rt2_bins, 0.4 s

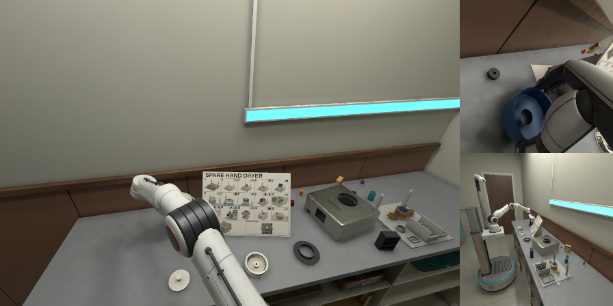R 740 193 52, -13 -7 -99, 46 -89 0, 101, tips 22 7 177, 34 129 178, 9 129 178, -14 59 80, -31 59 73. Base. Camera 32 136 776, 86 -21 -47, -24 -97 0

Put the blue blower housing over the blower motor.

0 119 128 196 128 128 128 93 128 128 128 128 128 128 128 128 128 128 129 128 128 128 128 128 128 128
